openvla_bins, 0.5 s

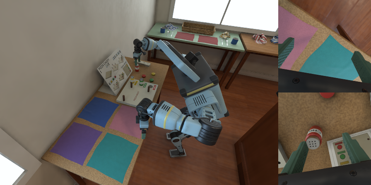R -16 -314 1498, -2 73 69, -41 62 -67, 66. L 23 224 888, -3 72 69, 4 69 -72, 110. Base. Camera 1749, 3 -72 -69

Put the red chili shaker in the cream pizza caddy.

122 141 180 128 132 134 153 128 128 128 128 128 128 255 128 128 128
